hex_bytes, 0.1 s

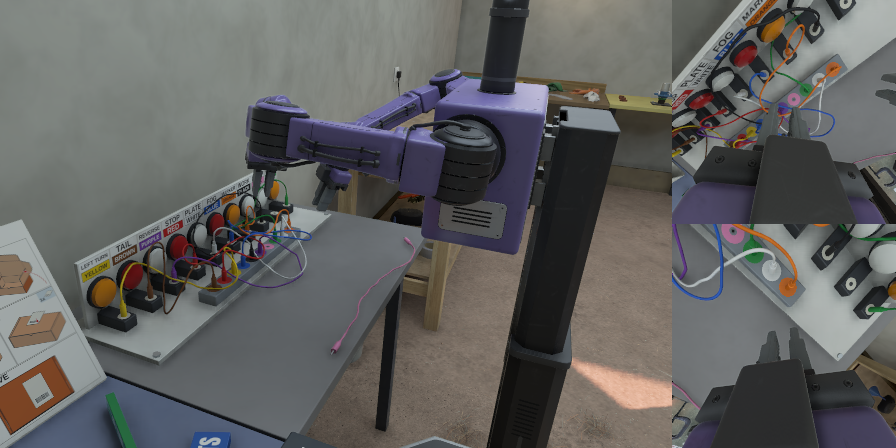R -24 515 1329, -36 93 5, -48 -23 85, 18. L -170 436 1207, -19 96 22, 94 12 31, 18. Base. Camera 634, 2 40 92, 100 -4 0

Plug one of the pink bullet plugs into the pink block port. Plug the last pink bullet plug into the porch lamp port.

7AF7AC7D87EC77773DCE970684577F7FF759861CDD800800800
